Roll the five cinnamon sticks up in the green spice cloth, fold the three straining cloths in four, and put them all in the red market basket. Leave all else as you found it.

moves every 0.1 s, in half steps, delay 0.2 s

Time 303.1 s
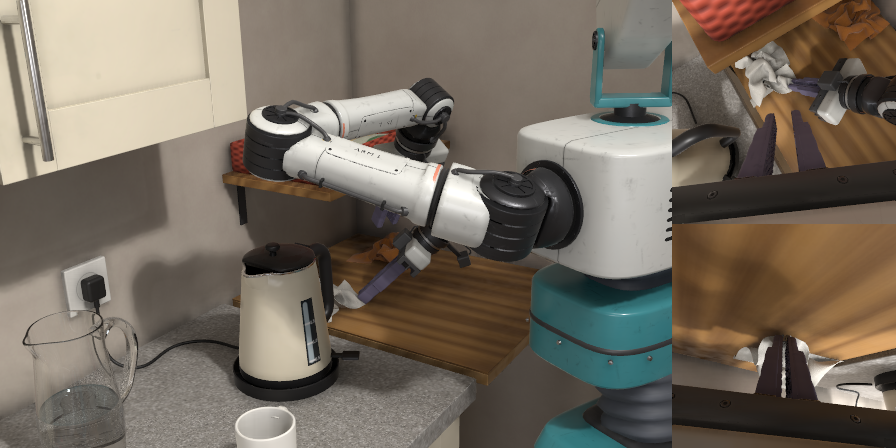C518 R509658618429570510486500401004e626628588 L520606587474586543586500551021e481550508

hold
hold
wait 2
R515498497499502496507
R530488494499504496500
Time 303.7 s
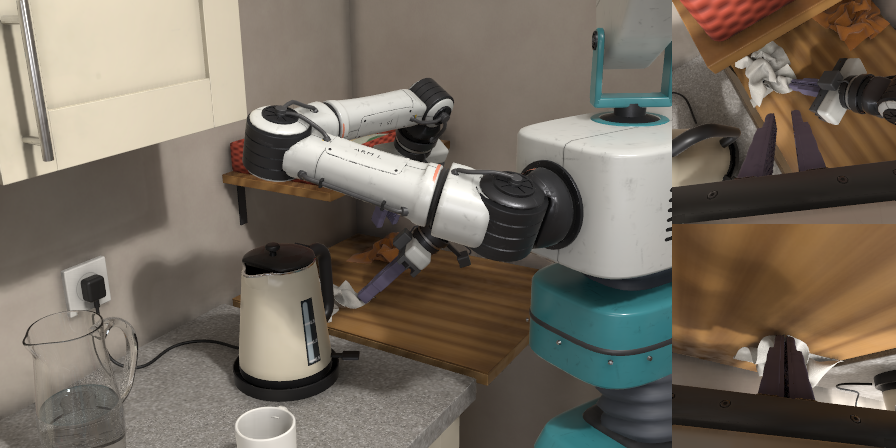C518 R509658618429570510486500401002e626628588 L520606587474586543586500551021e481550508

R533480492501504497500
R532480490499502496500
R532480493498502497500
R529482492499502498500
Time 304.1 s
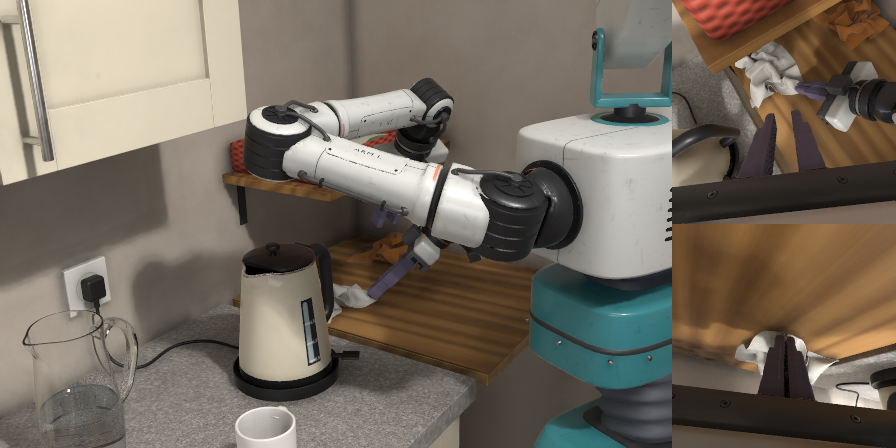C518 R515655616431572512483500401002e629630588 L520606587474586543586500551021e481550508

R518490495
hold
R500500500
hold
